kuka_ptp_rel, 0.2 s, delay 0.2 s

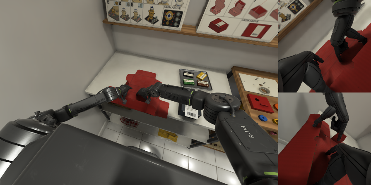R joints 69 4 -108 67 77 -27 -1, 492 124 791, 1 0 -100, 34 94 1, 59, tips 13 -10 102, 12 87 104, 5 37 62, -8 34 56, -18 33 50. L joints 7 50 -36 114 12 -45 43, 478 223 828, 23 -5 -97, -95 20 -23, 65, tips 13 15 101, 13 -87 104, 5 -37 63, -8 -34 55, -18 -33 50. Torso joints 760. Base. Head 18 55. Camera 114 22 1420, 55 18 -82, 31 -95 0

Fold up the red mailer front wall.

R: PTP_REL {A1 0.00, A2 -0.02, A3 -0.01, A4 0.01, A5 -0.07, A6 -0.01, A7 0.07}
R: GRIP(44.3)
L: GRIP(50.1)
L: SET_thumb({thumb_x -0.1, thumb_y -0.9, thumb_z 0.0})
